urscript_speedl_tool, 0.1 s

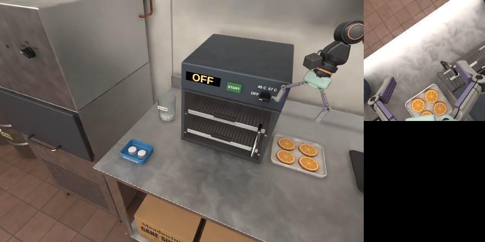R 295 310 423, -36 91 -21, -71 -12 70, 92. Camera 642, 1 63 78, 100 -1 0

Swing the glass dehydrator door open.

speedl(in_tool([0.000, 0.005, 0.112, -0.05, -0.25, -1.08]), a=5)
rq_move(0)
